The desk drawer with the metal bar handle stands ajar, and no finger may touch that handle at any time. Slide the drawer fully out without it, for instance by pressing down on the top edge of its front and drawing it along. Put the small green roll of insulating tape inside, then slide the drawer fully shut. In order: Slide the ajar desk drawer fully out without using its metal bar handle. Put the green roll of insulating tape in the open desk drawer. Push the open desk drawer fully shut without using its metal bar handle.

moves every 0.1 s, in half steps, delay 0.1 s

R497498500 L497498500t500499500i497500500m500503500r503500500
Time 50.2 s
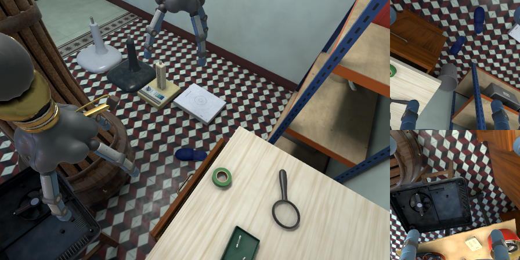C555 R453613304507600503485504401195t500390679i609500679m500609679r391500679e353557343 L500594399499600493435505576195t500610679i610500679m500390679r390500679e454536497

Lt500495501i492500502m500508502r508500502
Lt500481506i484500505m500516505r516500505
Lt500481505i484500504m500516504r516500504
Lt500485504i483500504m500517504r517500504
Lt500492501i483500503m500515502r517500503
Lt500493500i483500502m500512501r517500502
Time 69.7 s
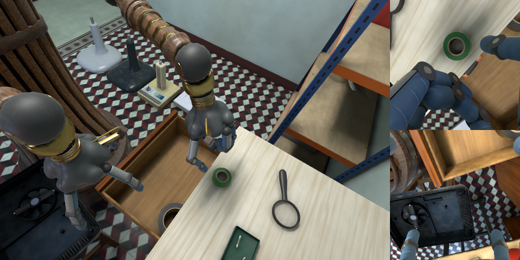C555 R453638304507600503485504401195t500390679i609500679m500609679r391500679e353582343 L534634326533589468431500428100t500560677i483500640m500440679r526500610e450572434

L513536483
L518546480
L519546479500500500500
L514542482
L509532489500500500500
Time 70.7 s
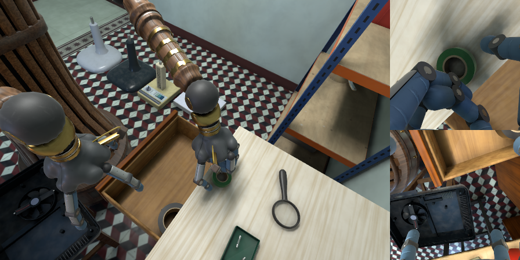C555 R453638304507600503485504401195t500390679i609500679m500609679r391500679e353582343 L540654318533589468430500428100t500560677i483500640m500440679r526500610e458566424

L498500501
hold
hold
L498498501
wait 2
L497498500
hold
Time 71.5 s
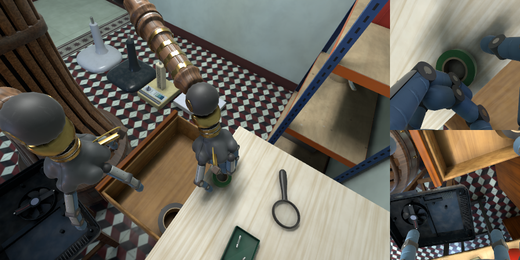C555 R453638304507600503485504401195t500390679i609500679m500609679r391500679e353582343 L541655318533589468431500428100t500560677i483500640m500440679r526500610e459566423

hold
hold
Lt500490503m500506502
hold
Lt500488502m500507502
Lt500485499m500509500
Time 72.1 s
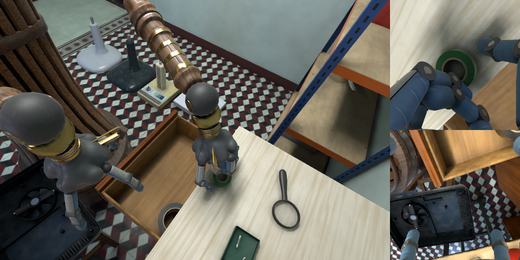C555 R453638304507600503485504401195t500390679i609500679m500609679r391500679e353582343 L540655318533589468431500428086t500551680i483500640m500445681r526500610e459566423

Lm500510500
Lm500511499
Lm500511499
Lm500511499
Lm500509498
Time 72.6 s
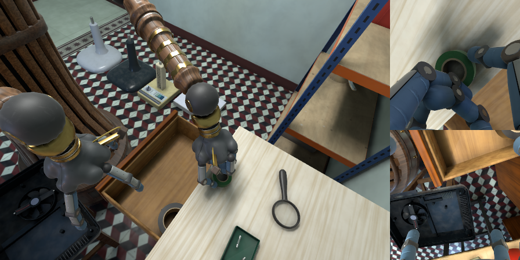C555 R453638304507600503485504401195t500390679i609500679m500609679r391500679e353582343 L540655318533589468431500428058t500538679i483500640m500460680r526500610e459566423

Lt500496499m499512497
Lt500491496m499513496
Lm499514495
Lt500490495m500515494
Lt500489495
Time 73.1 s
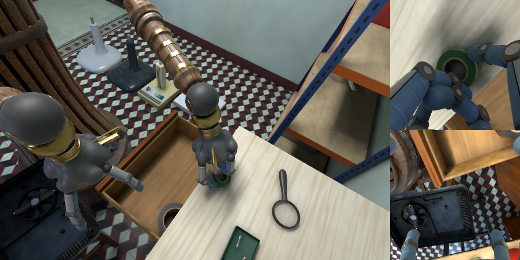C555 R453638304507600503485504401195t500390679i609500679m500609679r391500679e353582343 L540655318533589468430500428055t500538679i483500640m500464680r526500610e459566423

L497488502t500488495
L495470504
L487452509e497508520
L477442516
L459448525
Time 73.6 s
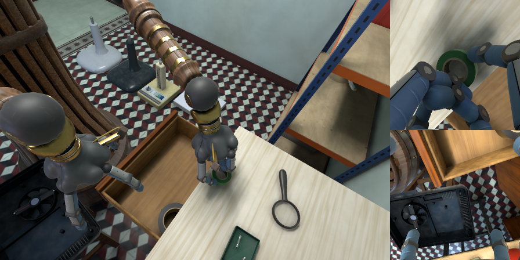C555 R453638304507600503485504401195t500390679i609500679m500609679r391500679e353582343 L539647319533589468430500428054t500538678i483500640m500464680r526500610e456568428

L438464537
L425488547499500498500
L419510551
L427534546
L444558535
